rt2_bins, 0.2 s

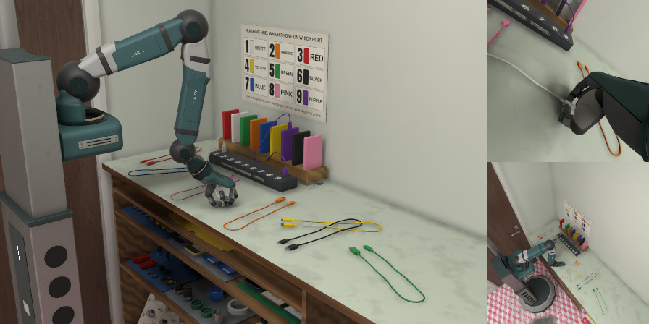R 435 -134 1, 5 3 -100, 90 -44 3, 0, tips 18 37 106, 19 55 108, 7 44 65. Base. Camera -550 -1573 732, 56 76 -32, 80 -60 -1

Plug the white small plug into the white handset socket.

0 128 128 128 128 128 128 255 128 128 128 128 128 128 128 128 128 128 128 128
